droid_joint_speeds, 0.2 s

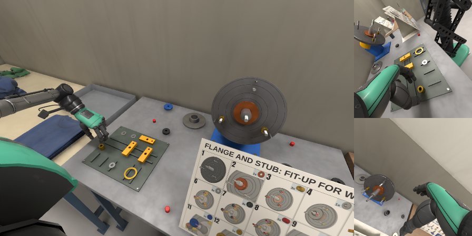R joints 125 36 -72 81 -95 105 -135, 473 -150 594, 0 0 -100, 100 0 0, 96, tips 15 -12 123, 21 106 124, 4 106 125, -13 107 122, -28 104 102. L joints 51 79 -70 57 129 -85 -113, 340 553 70, -7 0 -100, -15 99 1, 40, tips 15 -19 124, 24 -74 125, 7 -75 125, -10 -40 65, -22 -39 59. Torso joints 367. Base. Head 26 39. Camera 88 38 568, 68 33 -65, 43 -90 -1

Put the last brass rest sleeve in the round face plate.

[0.07, -0.06, 0.01, -0.11, 0.00, 0.04, -0.04, 0.00, 0.000, 0.000, 0.000, 0.000, 0.000, 0.000, 0.000, 0.000, 0.000, 0.000, 0.000, 0.000, 0.000, 0.000, 0.000, 0.70, -0.07, -0.98, -0.20, 0.32, 0.04, -0.11, 0.59, 0.000, 0.000, 0.000, 0.000, 0.000, 0.000, 0.000, 0.000, 0.000, 0.000, 0.000, 0.000, 0.000, 0.000, 0.000, -0.028, 0.000, 0.000, 0.00, 0.00, 0.00]
